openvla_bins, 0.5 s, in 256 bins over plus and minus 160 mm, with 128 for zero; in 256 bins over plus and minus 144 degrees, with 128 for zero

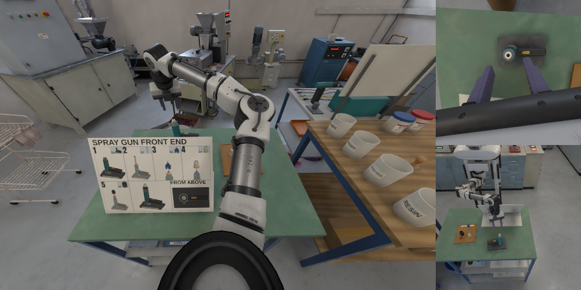R -216 -177 664, -10 46 88, 95 -21 22, 46. Base. Camera 594, 0 -71 -71

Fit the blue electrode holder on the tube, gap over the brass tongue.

181 91 64 114 125 117 107 128 128 128
